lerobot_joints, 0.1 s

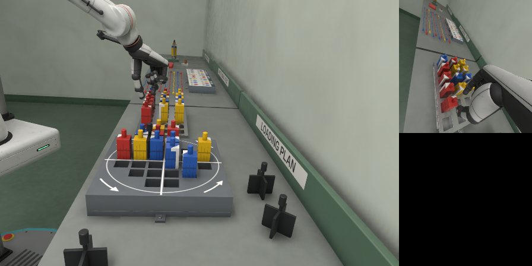R joints -43 0 120 33 36 -73, 381 429 174, 0 5 -100, 27 96 5, 21, tips 22 37 177, 22 97 178, 9 61 105, -14 58 94, -31 55 84. Torso joints 461. Camera 907 -492 443, -29 88 -37, 94 34 7
{"j1.pos": -42.6, "j2.pos": 0.4, "j3.pos": 120.4, "j4.pos": 33.2, "j5.pos": 35.9, "j6.pos": -72.6, "grip.pos": 15, "thumb_x.pos": 21.7, "thumb_y.pos": 36.8, "thumb_z.pos": 176.7, "index_x.pos": 21.6, "index_y.pos": 96.6, "index_z.pos": 178.4, "middle_x.pos": 9.1, "middle_y.pos": 61.1, "middle_z.pos": 104.9, "ring_x.pos": -13.8, "ring_y.pos": 57.6, "ring_z.pos": 93.7, "little_x.pos": -30.5, "little_y.pos": 55.2, "little_z.pos": 84.2, "t1.pos": 461.0}

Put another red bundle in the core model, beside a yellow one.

{"j1.pos": -44.2, "j2.pos": 0.7, "j3.pos": 122.0, "j4.pos": 37.2, "j5.pos": 33.2, "j6.pos": -73.8, "grip.pos": 15, "thumb_x.pos": 21.8, "thumb_y.pos": 36.9, "thumb_z.pos": 176.7, "index_x.pos": 22.1, "index_y.pos": 96.1, "index_z.pos": 177.7, "middle_x.pos": 9.1, "middle_y.pos": 61.6, "middle_z.pos": 105.8, "ring_x.pos": -13.9, "ring_y.pos": 57.7, "ring_z.pos": 94.0, "little_x.pos": -29.7, "little_y.pos": 55.5, "little_z.pos": 83.7, "t1.pos": 461.0}
